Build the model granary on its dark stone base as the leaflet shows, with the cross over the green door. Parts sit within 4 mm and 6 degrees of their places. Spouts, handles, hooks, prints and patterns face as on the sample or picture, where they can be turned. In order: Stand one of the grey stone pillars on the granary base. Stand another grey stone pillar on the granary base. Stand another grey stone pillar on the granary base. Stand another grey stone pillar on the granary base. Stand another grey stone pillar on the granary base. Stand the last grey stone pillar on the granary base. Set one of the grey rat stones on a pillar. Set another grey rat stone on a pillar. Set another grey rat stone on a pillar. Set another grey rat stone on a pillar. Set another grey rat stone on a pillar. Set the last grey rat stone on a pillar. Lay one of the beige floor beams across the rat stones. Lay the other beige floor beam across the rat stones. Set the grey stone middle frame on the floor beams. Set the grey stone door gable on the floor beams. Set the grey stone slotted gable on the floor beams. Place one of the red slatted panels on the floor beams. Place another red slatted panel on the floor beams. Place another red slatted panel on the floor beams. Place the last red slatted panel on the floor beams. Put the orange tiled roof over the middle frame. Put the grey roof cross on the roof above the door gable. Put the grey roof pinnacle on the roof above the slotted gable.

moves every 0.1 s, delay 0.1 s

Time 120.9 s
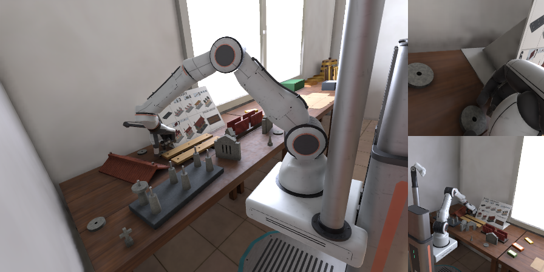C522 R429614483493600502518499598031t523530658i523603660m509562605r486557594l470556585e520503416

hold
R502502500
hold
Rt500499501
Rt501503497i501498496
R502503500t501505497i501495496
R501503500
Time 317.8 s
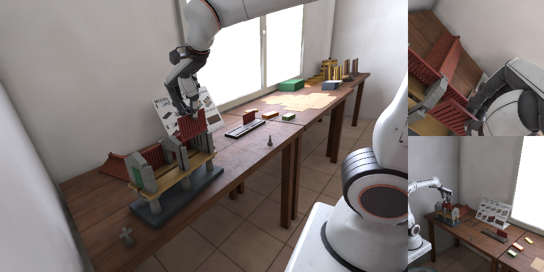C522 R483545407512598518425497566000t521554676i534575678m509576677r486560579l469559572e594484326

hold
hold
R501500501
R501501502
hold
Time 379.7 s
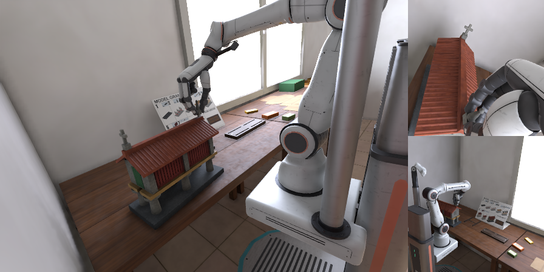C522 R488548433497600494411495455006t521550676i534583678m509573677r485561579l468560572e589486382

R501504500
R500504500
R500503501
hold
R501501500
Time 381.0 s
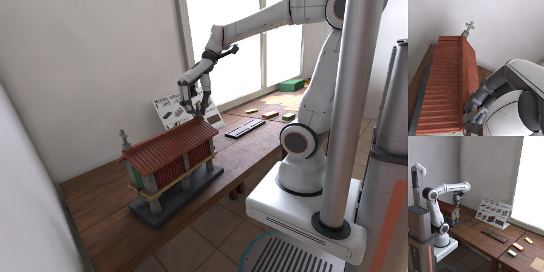C522 R488550432497600494411494455009t521548676i534584678m509574677r485561579l468560572e589486382

R501492501t500492500i500510500m500513501r500500504l501497503
R500483501i500509500m500516501r500499506l500498503
R500474500t501496500i500505500r501495507l500499506
R500467500i500499500r500497508l501499504
R501462500i500498500r500501505l502497505
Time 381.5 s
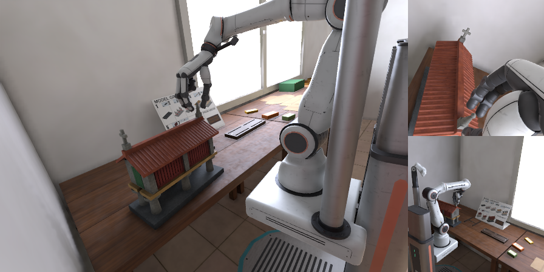C522 R488542432497600494411494455030t521541676i534594678m509591678r486557587l468558577e589486382

R501461500r500501505l501498505
R500465501l501499505
R500473501l500500503
R500486500r500499501l500500502
hold
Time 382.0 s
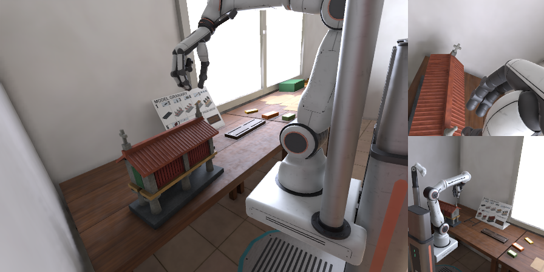C522 R488524433497600494411494455029t521541676i534592678m509592678r486558593l470555584e587485384

Rr500500501
hold
Rl501500500
hold
hold
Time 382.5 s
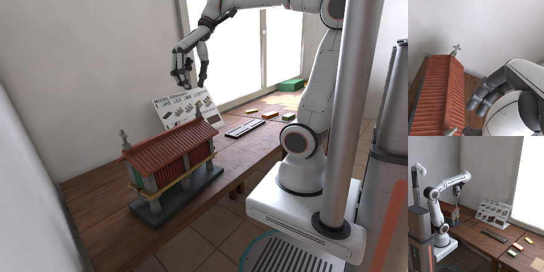C522 R488524433497600494411495455029t521541676i534592678m509592678r486557594l470555585e587485384

R501499500
hold
hold
hold
hold
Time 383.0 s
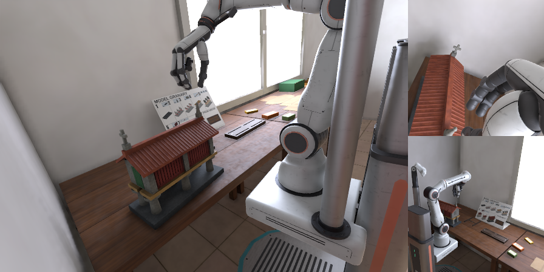C522 R488524432497600494411495455029t521541676i534592678m509592678r486557594l470555585e587485384

done
